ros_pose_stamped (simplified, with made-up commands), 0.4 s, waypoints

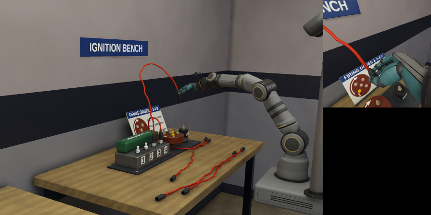R 699 -137 312, 72 47 -52, 55 -83 1, 12, tips 13 26 104, 18 50 105, 3 50 105. Base. Camera -188 1631 556, 48 -86 -16, -87 -50 3
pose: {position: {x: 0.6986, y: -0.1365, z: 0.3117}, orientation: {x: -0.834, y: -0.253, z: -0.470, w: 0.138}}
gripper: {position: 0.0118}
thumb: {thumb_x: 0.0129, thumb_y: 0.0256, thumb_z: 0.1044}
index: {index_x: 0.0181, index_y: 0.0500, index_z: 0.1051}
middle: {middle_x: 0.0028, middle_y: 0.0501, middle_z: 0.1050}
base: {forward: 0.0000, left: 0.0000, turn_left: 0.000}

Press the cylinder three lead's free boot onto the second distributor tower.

pose: {position: {x: 0.7314, y: -0.0798, z: 0.2241}, orientation: {x: -0.810, y: -0.158, z: -0.555, w: 0.106}}
gripper: {position: 0.0000}
thumb: {thumb_x: 0.0149, thumb_y: 0.0449, thumb_z: 0.0978}
index: {index_x: 0.0174, index_y: 0.0377, index_z: 0.1005}
middle: {middle_x: 0.0033, middle_y: 0.0435, middle_z: 0.1022}
base: {forward: 0.0000, left: 0.0001, turn_left: 0.000}
